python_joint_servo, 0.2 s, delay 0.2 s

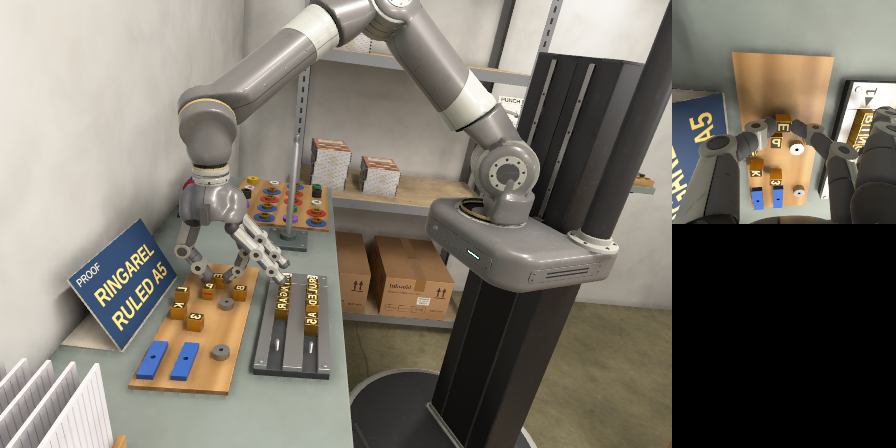R joints 35 43 39 96 -47 66 -163, 614 -63 45, -7 3 -100, -93 36 8, 17, tips 0 -22 176, 30 118 163, 0 18 177, -30 118 163. Torso joints 683. Base. Camera 726 636 463, -40 -83 -39, -91 38 13
arm.servo_j([0.615, 0.747, 0.677, 1.678, -0.815, 1.152, -2.838])
arm.gripper.move(0.017)
arm.move_thumb(0.000, -0.022, 0.176)
arm.move_index(0.030, 0.118, 0.163)
arm.move_middle(0.000, 0.018, 0.177)
arm.move_ring(-0.030, 0.118, 0.163)
torso.move(0.683)
base.move(0.000, 0.000, 0.000)

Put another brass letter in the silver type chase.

arm.servo_j([0.615, 0.656, 0.711, 1.740, -0.788, 1.157, -2.804])
arm.gripper.move(0.002)
arm.move_thumb(0.000, -0.009, 0.171)
arm.move_index(0.030, 0.104, 0.172)
arm.move_middle(0.000, 0.001, 0.171)
arm.move_ring(-0.030, 0.105, 0.172)
